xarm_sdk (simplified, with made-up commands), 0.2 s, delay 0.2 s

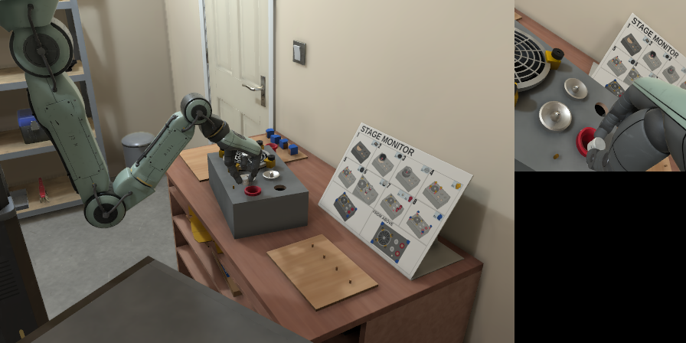R 516 -89 170, 1 0 -100, 96 -29 1, 4, tips 19 41 147, 21 74 149, 8 54 76, -14 52 68. Base. Camera -69 -1046 747, 49 75 -45, 83 -56 -2
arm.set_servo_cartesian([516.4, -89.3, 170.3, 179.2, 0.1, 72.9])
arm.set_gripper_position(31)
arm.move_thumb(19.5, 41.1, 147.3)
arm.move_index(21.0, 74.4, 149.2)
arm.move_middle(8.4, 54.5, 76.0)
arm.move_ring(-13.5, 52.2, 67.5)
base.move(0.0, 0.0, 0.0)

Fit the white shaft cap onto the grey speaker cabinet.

arm.set_servo_cartesian([503.0, -46.1, 158.4, 179.6, -0.3, 73.1])
arm.set_gripper_position(0)
arm.move_thumb(21.1, 53.4, 143.4)
arm.move_index(23.3, 62.1, 145.7)
arm.move_middle(8.3, 54.6, 76.1)
arm.move_ring(-13.5, 52.3, 67.5)
